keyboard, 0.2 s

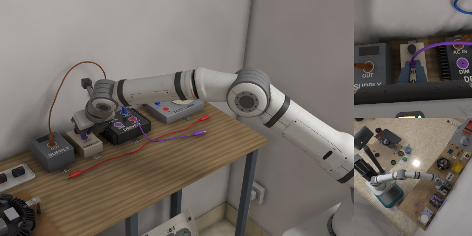R -245 787 1147, -37 82 44, 77 1 63, 11. Camera 850, 2 54 84, 100 -4 0

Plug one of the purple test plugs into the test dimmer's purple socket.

> f12 x11
